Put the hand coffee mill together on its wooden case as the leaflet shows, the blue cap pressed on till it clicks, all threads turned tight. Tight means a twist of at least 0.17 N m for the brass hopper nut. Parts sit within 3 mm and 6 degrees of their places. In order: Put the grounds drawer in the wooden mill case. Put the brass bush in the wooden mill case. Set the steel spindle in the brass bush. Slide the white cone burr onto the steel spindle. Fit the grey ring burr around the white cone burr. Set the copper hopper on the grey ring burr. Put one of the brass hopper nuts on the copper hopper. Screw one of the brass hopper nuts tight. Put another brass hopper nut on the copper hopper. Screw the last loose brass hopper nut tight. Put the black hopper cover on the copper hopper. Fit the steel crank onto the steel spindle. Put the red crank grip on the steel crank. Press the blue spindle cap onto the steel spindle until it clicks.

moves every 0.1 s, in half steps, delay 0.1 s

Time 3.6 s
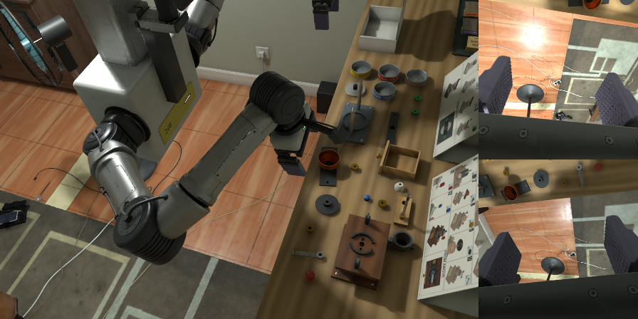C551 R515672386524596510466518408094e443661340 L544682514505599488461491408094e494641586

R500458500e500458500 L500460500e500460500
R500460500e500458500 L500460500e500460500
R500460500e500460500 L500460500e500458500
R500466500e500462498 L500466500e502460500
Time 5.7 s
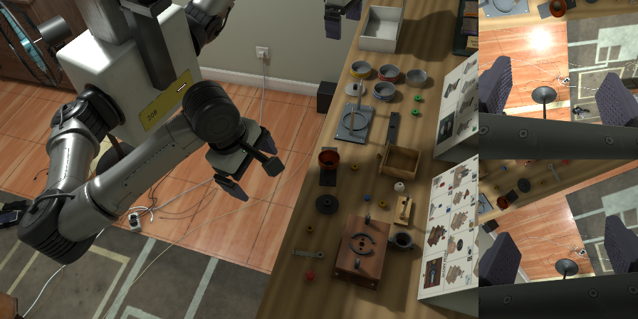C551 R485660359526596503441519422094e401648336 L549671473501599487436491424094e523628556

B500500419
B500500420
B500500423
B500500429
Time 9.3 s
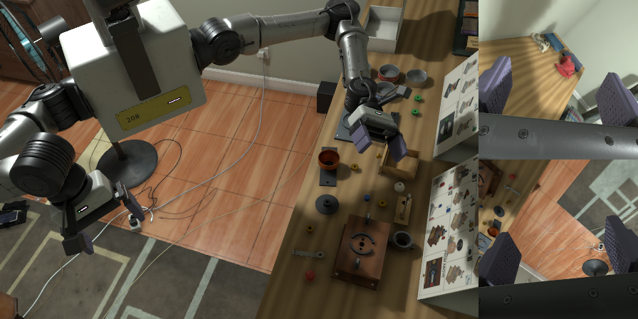C551 R429660338525596491413518454094e343648352 L561699394519504402418446482094e554697521

L503628494536466494500e486576473
L496628499542472489500e485570471
L489622502543476485500e483566469
L483616505543482485500e483558471
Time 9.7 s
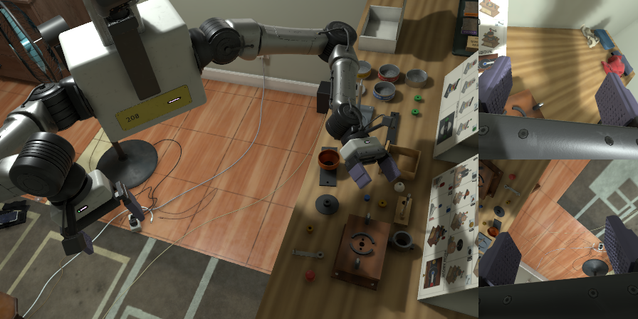C551 R429660338525596491413518454094e343648352 L561726394540528413421462452094e550712515

L476604508543486487500e483552471
L474590510541490489500e484546473
L470576509536494490500e486540473
L470564509532498491500e488532478
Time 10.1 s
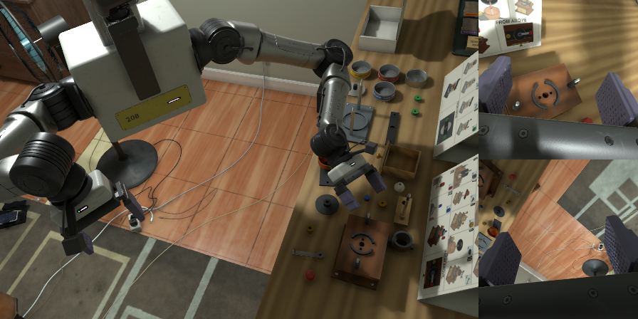C551 R429660338525596491413518454094e343648352 L555745395549547427423484438094e547722510

L472552507528500493500e487526480
L479540506521500494500e489520484
L483528503517500495500e492516486
L489518502511500498500
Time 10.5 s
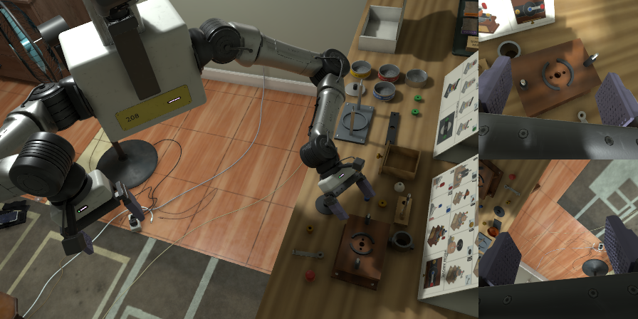C551 R429660338525596491413518454094e343648352 L550754397552556435423499437094e545727506

hold
hold
hold
L491510505500502500500
L478524508502504500460
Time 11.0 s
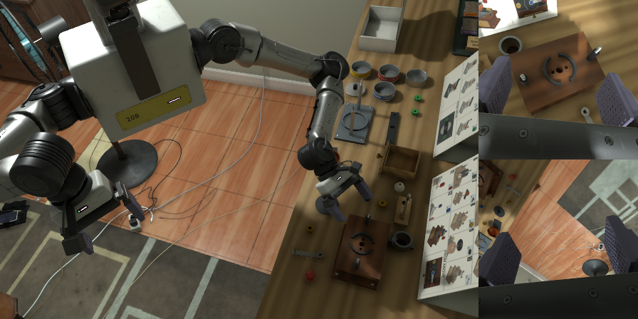C551 R429660338525596491413518454094e343648352 L550755397552557436423500437094e544727506

L459544515504506503460
L444562521504510503460
L430574526504514503500
L426580528505516505460
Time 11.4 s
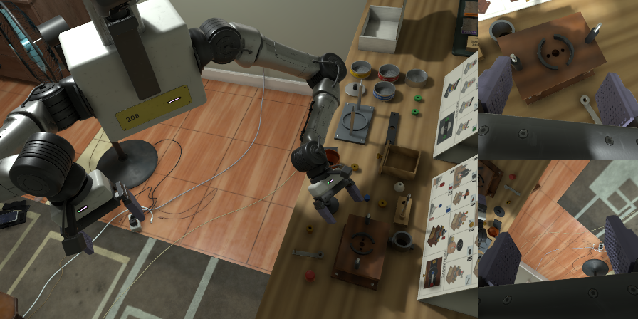C551 R429660338525596491413518454094e343648352 L541765400548559435419500441087e541732509

L428578526505516505467
L433574525506514503500
L441562522506512503500
L454550518504508503500
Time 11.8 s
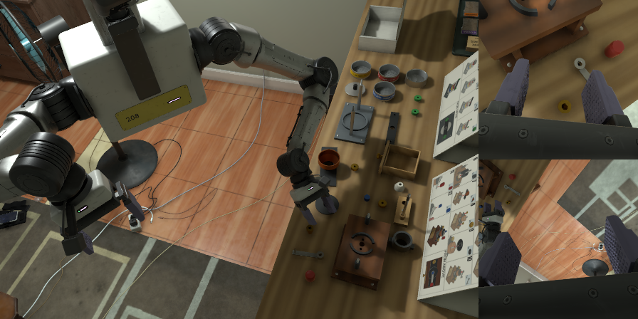C551 R429660338525596491413518454094e343648352 L526781406539563433413500450051e535737512

L470534511502506500500
L481520507
L491508503
hold
